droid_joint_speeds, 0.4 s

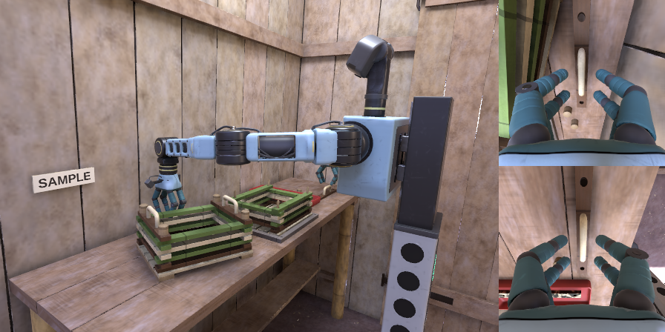R joints 81 100 -91 106 -91 80 7, 355 -506 73, 0 0 -100, -100 0 0, 38, tips 19 -27 131, 19 27 131, -19 27 131, -19 -27 131. L joints 86 35 -94 49 -88 83 14, 612 321 74, 0 0 -100, 100 0 0, 38, tips 19 27 131, 19 -27 131, -19 -27 131, -19 27 131. Torso joints 638. Base. Camera -173 1026 437, 54 -82 -19, -83 -56 4

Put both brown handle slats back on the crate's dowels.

[-0.15, -0.07, -0.15, -0.08, -0.05, -0.30, 0.05, 0.65, 0.000, 0.000, 0.000, 0.000, 0.000, 0.000, 0.000, 0.000, 0.000, 0.000, 0.000, 0.000, -0.17, -0.11, -0.02, -0.19, -0.01, -0.17, -0.06, 0.66, 0.000, 0.000, 0.000, 0.000, 0.000, 0.000, 0.000, 0.000, 0.000, 0.000, 0.000, 0.000, 0.000, 0.000, 0.000, 0.000]
